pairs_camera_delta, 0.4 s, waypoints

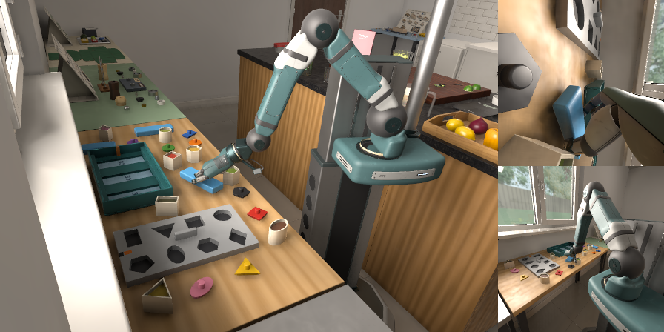R -155 41 1185, -54 35 76, -70 31 -64, 29, tips 16 16 124, 15 77 125, 6 44 70. Base. Camera 643, 5 -87 -48

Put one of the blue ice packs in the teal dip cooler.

position x=+13 y=-52 z=-58 rotation rx=-0.1 ry=-0.2 rz=+0.0 grip=-14 thumb thumb_x=+1 thumb_y=+21 thumb_z=-4 index index_x=+2 index_y=-21 index_z=-4 middle middle_x=+0 middle_y=+0 middle_z=-5 | base forward=+0 left=+0 turn_left=+0.0
